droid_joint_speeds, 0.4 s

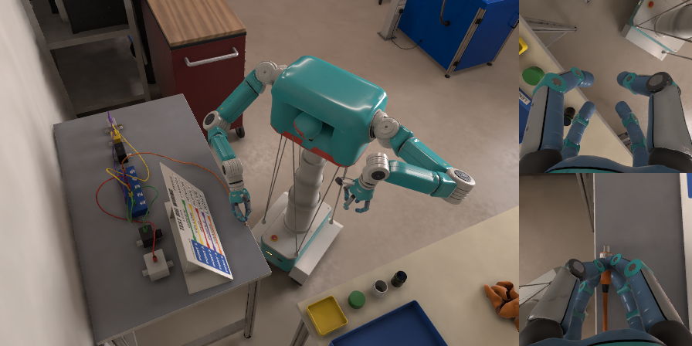R joints 43 28 -46 96 52 -60 133, 512 -35 48, 35 56 -75, 33 -82 -47, 7, tips 0 -4 122, 6 0 123, 0 16 123, -15 0 123. L joints 61 84 -34 128 -72 97 -45, 344 308 271, 6 -11 -99, -29 -95 9, 39, tips 0 26 123, 26 0 123, 0 -26 123, -26 0 123. Torso joints 489. Base. Camera 1212 445 1419, -53 -32 -78, -58 81 6

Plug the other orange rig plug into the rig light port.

[0.00, 0.04, 0.01, 0.05, 0.05, -0.04, -0.01, 1.00, 0.000, 0.009, -0.008, -0.010, 0.000, -0.010, 0.000, -0.011, -0.009, 0.011, 0.000, -0.009, 0.00, 0.00, 0.00, 0.00, 0.00, 0.00, 0.00, 0.69, 0.000, 0.000, 0.000, 0.000, 0.000, 0.000, 0.000, 0.000, 0.000, 0.000, 0.000, 0.000, 0.000, 0.000, 0.000, 0.000]
